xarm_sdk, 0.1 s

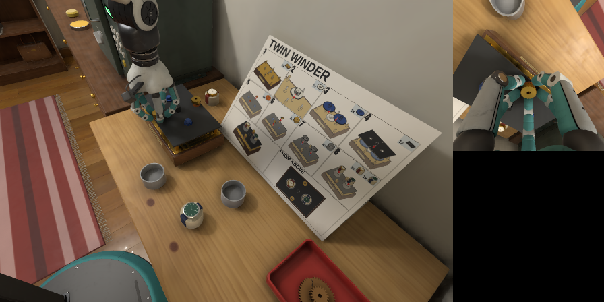R 464 266 96, 0 0 -100, 3 100 0, 31, tips 0 -24 147, 22 -7 146, 13 19 146, -14 19 146, -23 -7 147. Camera 396 -240 505, 33 57 -76, 89 -45 5
arm.set_servo_cartesian([464.0, 265.6, 95.8, -179.8, -0.1, 178.1])
arm.set_gripper_position(165)
arm.move_thumb(0.0, -23.8, 146.7)
arm.move_index(21.9, -7.4, 146.4)
arm.move_middle(13.4, 18.7, 146.0)
arm.move_ring(-13.6, 18.9, 146.4)
arm.move_little(-22.6, -6.9, 146.8)

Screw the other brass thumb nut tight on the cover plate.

arm.set_servo_cartesian([464.2, 265.5, 96.2, -180.1, 0.0, 204.1])
arm.set_gripper_position(166)
arm.move_thumb(0.0, -23.9, 146.0)
arm.move_index(21.9, -6.7, 145.8)
arm.move_middle(13.2, 18.8, 145.8)
arm.move_ring(-13.6, 18.8, 146.4)
arm.move_little(-22.4, -6.9, 146.6)
